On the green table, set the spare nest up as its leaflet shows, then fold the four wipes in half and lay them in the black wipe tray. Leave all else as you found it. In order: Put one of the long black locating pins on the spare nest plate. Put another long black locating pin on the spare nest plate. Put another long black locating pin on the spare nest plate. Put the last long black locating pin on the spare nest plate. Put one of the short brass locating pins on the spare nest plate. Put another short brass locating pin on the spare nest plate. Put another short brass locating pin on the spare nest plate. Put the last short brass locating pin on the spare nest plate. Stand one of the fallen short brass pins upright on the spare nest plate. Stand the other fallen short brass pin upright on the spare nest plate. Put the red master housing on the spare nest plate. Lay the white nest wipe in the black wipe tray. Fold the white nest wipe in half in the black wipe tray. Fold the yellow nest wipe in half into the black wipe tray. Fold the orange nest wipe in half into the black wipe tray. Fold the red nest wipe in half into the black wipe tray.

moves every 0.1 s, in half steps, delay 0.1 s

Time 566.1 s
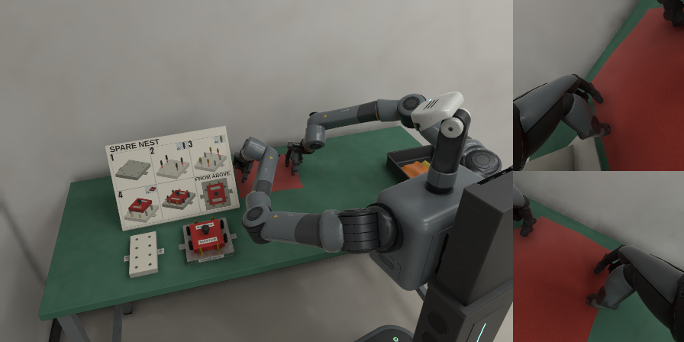C535 R520735587475597491481504598023t517519624i526571625m506544575r487540567e619657550 L472734580473596500519505402022t516481624i526429625m506456575r487460566e491700467

Rt500505499 Lt501496500i500503500
Rt500504499i500497499 Lt501497499i500503499
R502504504t500508498i499493498m500500499r500500498 L499504503t501492498i499507498m500500498r500500498
Rt501511498i499490497m500500497r500500497 Lt501489498i499510498m500500497r500500497
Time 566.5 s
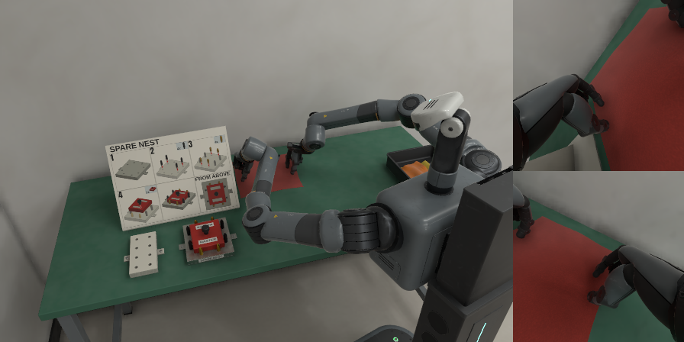C535 R520735587475597491481504598016t517522624i525564624m506544575r487540567e619657550 L471735580473596500519505402014t517476623i525435624m506456574r487460566e491700467

Rr500500497 Lt501490498m500500497r500500497
Rt501508499i500495499m500500497r500500497 Lt501493499m500500497r500500497
Rt499498501i501509503m500500503r500500502 Lt500505501i501491502m500500503r500500503
R498502501t499496501i501510503r500500503 L499500498
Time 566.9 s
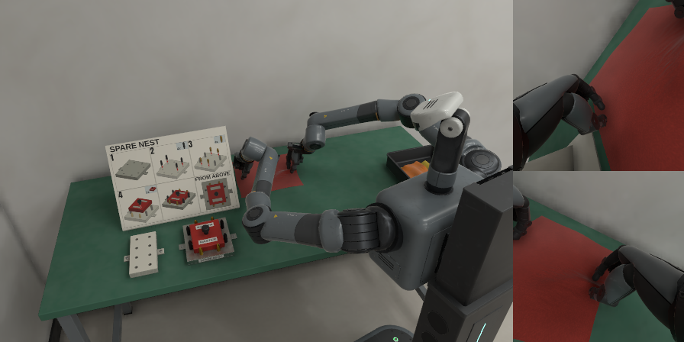C535 R520735587475597491481504598005t518529623i524557622m506544571r487540563e619657550 L472735580473596500519506402001t517467622i524443623m506456571r487460563e491700467

Rm500500503 Li501490502
Rt498496501 Li501494501
Lt500502501i501495501
Rt498496501
hold
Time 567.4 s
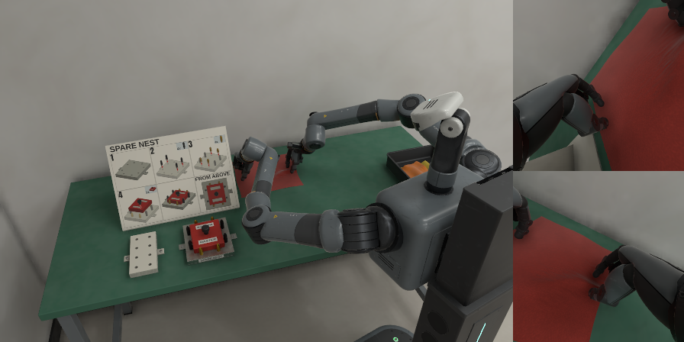C535 R520735588475597492481503598012t517527623i525567625m506544575r487540567e619657550 L472735580473596501519506402013t517474623i525433625m506456575r487460567e491700467

Rt499495501
hold
Lt500502500
Li500499500
Li500500501
Rt498495500
hold
Lt500499500
Li500500499
